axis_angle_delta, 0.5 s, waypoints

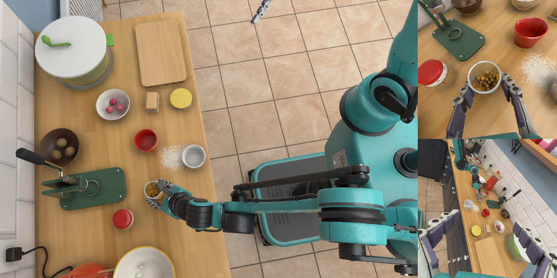R 409 -454 363, 61 67 -43, 79 -47 40, 116. L 721 -70 32, 53 -41 -74, -62 -79 0, 49. Camera 568 79 1015, -5 -29 -96, -98 17 0

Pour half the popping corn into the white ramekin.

right position: 0.0 0.0 0.0
left position: -1.2 -0.8 6.0; rotation: 0.44 0.16 -0.88 16.6; gripper: 4.0
